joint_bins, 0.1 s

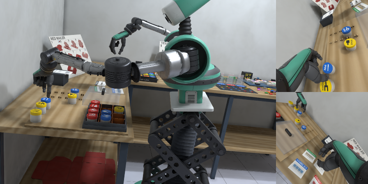R joints 83 101 -57 125 101 -65 2, 417 -341 1044, 1 0 -100, 91 41 1, 16, tips 15 31 124, 24 62 125, 6 62 125, -10 40 66, -22 39 59. L joints 84 36 -75 67 94 -57 -29, 653 145 889, 0 -1 -100, -61 79 -1, 37, tips 15 -11 124, 15 -82 126, 6 -43 74, -10 -40 66, -22 -39 60. Torso joints 221. Camera 169 1317 1298, 5 -96 -28, -99 -9 13

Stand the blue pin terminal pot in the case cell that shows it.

128 128 128 128 128 128 128 43 128 128 128 128 128 128 128 128 128 128 128 128 128 128 128 126 128 128 127 128 129 127 98 128 128 128 128 128 128 128 128 128 128 128 128 128 128 128 128
